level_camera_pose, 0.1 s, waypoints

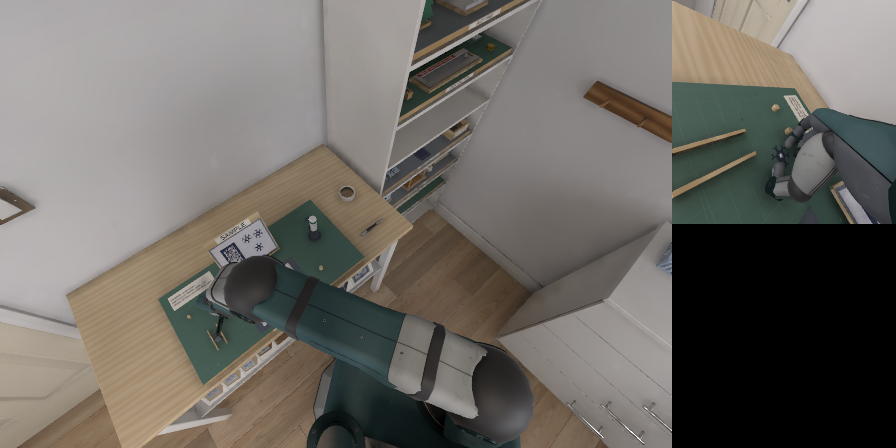R -379 953 232, 0 100 0, -92 0 39, 15, tips 17 25 107, 17 67 107, 6 44 69. Base. Camera 971, 0 86 50, 100 0 0
R405738308500600500408500539015t500500500i500500500m500500500 B500500500

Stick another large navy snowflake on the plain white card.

R405738308500600500408500539000t500502499i500496499m500500497
